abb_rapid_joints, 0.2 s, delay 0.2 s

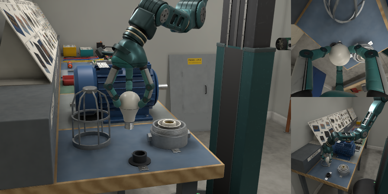R joints -37 22 77 -20 -64 -150, 494 266 154, 1 0 -100, -99 -16 -1, 52, tips 0 -34 152, 30 17 152, -30 17 152. Torso joints 842. Base. Camera 786 1007 387, -40 -88 -27, -91 41 2
MoveAbsJ [-36.7,22.5,77.3,-19.5,-64.2,-149.7], vmax, fine, tool0;
g_MoveTo 52.3;
Set_thumb [0.0,-33.9,151.6];
Set_index [30.1,17.4,152.1];
Set_middle [-30.1,17.4,151.6];
Set_torso [842.0];
Set_base [0.0,0.0,0.0];

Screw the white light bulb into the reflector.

MoveAbsJ [-33.5,20.5,82.6,-16.8,-66.3,-154.5], vmax, fine, tool0;
g_MoveTo 37.6;
Set_thumb [0.0,-23.0,148.2];
Set_index [14.4,8.2,146.4];
Set_middle [-15.3,9.1,146.3];
Set_base [0.1,0.0,0.0];
